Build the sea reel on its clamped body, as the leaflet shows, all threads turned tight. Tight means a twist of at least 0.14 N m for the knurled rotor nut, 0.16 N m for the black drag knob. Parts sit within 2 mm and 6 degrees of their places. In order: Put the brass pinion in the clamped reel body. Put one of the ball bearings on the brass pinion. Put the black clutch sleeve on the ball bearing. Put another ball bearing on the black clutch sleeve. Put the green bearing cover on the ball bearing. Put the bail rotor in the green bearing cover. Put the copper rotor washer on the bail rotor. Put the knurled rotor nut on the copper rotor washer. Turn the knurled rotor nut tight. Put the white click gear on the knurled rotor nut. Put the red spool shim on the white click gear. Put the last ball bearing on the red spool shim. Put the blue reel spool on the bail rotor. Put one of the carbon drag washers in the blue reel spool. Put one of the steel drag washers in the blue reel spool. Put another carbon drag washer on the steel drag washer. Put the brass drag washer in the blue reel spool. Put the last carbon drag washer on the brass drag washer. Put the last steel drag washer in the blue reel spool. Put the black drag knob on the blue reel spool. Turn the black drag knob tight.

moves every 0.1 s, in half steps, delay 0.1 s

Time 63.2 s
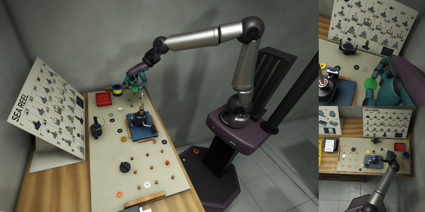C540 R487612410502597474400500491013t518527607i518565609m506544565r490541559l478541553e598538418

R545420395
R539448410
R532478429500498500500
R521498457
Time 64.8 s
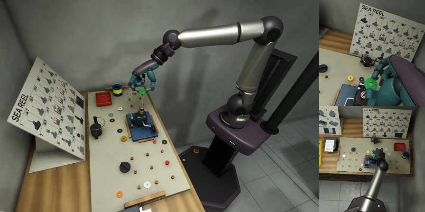C540 R495601390503594465401499488013t518527607i518565609m506544565r490541559l478541553e607537414

R501508503
R501510503
hold
hold
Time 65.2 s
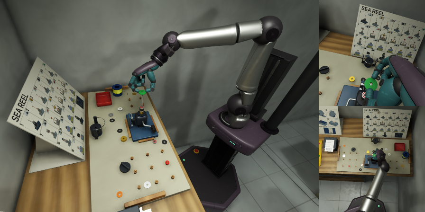C540 R495603391503593462401499488013t518527607i518565609m506544565r490541559l478541553e606537414

hold
hold
R502512501
R502528501
R502548501
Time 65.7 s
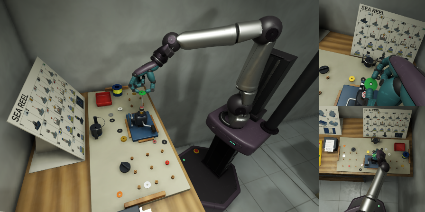C540 R495603391503593462401499488013t518527607i518565609m506544565r490541559l478541553e606537414

R502562501
R502572501
R502574501
R502566501
